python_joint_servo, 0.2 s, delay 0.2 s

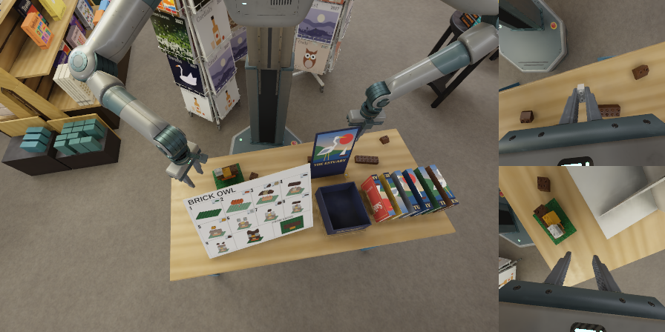R joints 54 42 -83 101 -119 78 -12, 534 -236 132, -1 0 -100, 95 -31 -1, 52. L joints 44 73 -113 124 -152 51 -94, 239 406 58, 0 1 -100, -13 99 1, 15. Torso joints 918. Base. Camera 863 59 910, -46 -10 -88, -12 99 -5
right.servo_j([0.940, 0.741, -1.444, 1.764, -2.082, 1.367, -0.213])
right.gripper.move(0.052)
left.servo_j([0.770, 1.267, -1.972, 2.163, -2.651, 0.897, -1.638])
left.gripper.move(0.015)
torso.move(0.918)
base.move(0.000, 0.000, 0.000)

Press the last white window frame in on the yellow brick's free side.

right.servo_j([0.924, 0.753, -1.422, 1.735, -2.090, 1.350, -0.131])
left.servo_j([0.830, 0.963, -1.969, 2.273, -2.641, 1.199, -1.673])
left.gripper.move(0.000)
